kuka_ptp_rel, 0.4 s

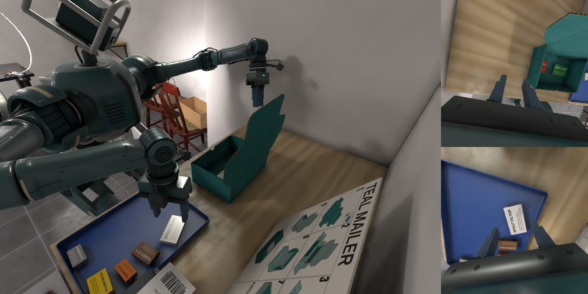R joints 107 60 -105 113 -83 86 -44, 418 -268 70, 0 0 -100, 100 8 0, 65. L joints 99 47 -80 79 -78 90 14, 554 244 185, 16 -29 -94, -36 -91 22, 34. Torso joints 255. Base. Camera 632 -559 512, -23 79 -56, 96 29 1

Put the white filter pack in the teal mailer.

R: PTP_REL {A1 -4.65, A2 -0.42, A3 -1.67, A4 -0.15, A5 -4.22, A6 -4.52, A7 0.50}
L: PTP_REL {A1 0.02, A2 0.05, A3 0.02, A4 0.09, A5 0.00, A6 0.00, A7 0.04}
